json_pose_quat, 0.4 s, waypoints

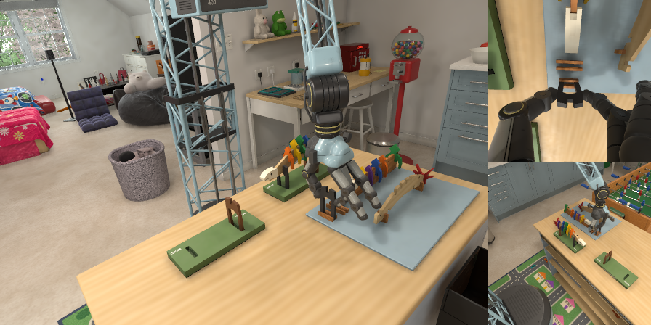R 794 -202 79, 3 0 -100, 100 -2 3, 41, tips 0 -33 175, 30 119 162, 0 31 178, -30 119 162. Camera 1201 -792 542, -71 55 -44, 65 75 -10
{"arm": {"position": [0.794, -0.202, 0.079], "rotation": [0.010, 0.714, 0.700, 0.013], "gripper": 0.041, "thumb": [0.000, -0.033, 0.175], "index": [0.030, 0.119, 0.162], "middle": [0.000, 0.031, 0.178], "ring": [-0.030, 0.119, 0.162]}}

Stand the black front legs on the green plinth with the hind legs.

{"arm": {"position": [0.793, -0.205, 0.112], "gripper": 0.026, "thumb": [0.000, -0.014, 0.169], "index": [0.030, 0.106, 0.170], "middle": [0.000, 0.002, 0.168], "ring": [-0.030, 0.106, 0.170]}}
